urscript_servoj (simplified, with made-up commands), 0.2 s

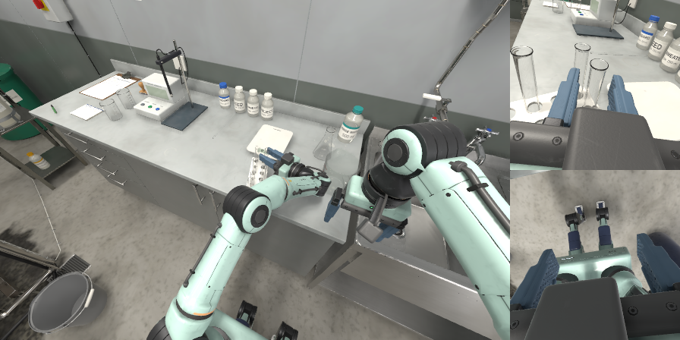R joints -38 6 2 79 -21 100 36, 282 -83 257, 0 0 -100, 0 -100 0, 94. L joints -20 51 2 70 -106 103 121, 524 217 121, 29 95 -5, 96 -29 0, 36. Torso joints 277. Camera 26 33 655, 58 27 -76, 42 -91 0
right: servoj([-0.6657, 0.1129, 0.0305, 1.3798, -0.3734, 1.7460, 0.6223])
right: rq_move(0)
left: servoj([-0.3539, 0.8910, 0.0358, 1.2291, -1.8483, 1.8003, 2.1157])
left: rq_move(157)
set_torso([0.277])

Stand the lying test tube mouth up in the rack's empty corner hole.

right: servoj([-0.6656, 0.1115, 0.0305, 1.3816, -0.3733, 1.7453, 0.6224])
left: servoj([-0.4365, 0.8535, 0.0109, 1.2279, -1.8094, 1.8376, 2.0660])
left: rq_move(130)
